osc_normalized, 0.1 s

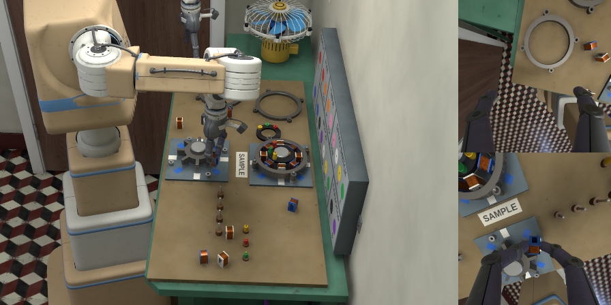R 308 -168 922, 0 -1 -100, -64 -77 0, 14, tips 0 -16 145, 0 15 146. L 336 271 987, 0 0 -100, 0 -100 0, 126, tips 0 75 146, 0 -74 147. Base. Camera -10 -1384 2049, 21 72 -66, 97 -26 3

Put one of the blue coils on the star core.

[0.020, 0.026, -0.065, 0.003, -0.002, -0.161, 1.00, 0.000, 0.000, 0.000, 0.000, 0.000, 0.000, 0.000, 0.000, 0.000, 0.000, 0.000, 0.000, -1.00, 0.000, 0.000, 0.000, 0.000, 0.000, 0.000, 0.000, 0.000, 0.000]
